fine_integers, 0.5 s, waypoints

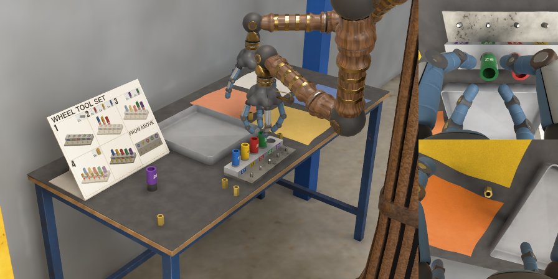R 735 -248 135, 0 0 -100, 39 92 0, 195, tips 0 -110 179, 146 0 157, 0 109 179, -146 0 157. L 524 -27 111, 0 1 -100, -73 69 1, 58, tips 0 39 179, 39 0 178, 0 -38 179, -39 0 178. Base. Camera -614 1698 1166, 55 -69 -47, -78 -63 0
73486,-24808,13534,-6252,-30743,26,19540,0,-10966,17890,14609,2,15715,0,10937,17900,-14609,2,15715,52361,-2718,11068,-12443,28842,95,5759,0,3872,17856,3884,-22,17816,6,-3848,17855,-3916,-4,17845,0,0,0

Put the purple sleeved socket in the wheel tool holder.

73471,-24763,13507,-6252,-30746,33,19540,0,-10955,17894,14618,2,15705,0,10935,17900,-14618,2,15705,54726,3465,14365,-12505,28910,54,5763,0,3890,17855,3922,-20,17813,5,-3878,17852,-3954,-5,17843,32,13,2
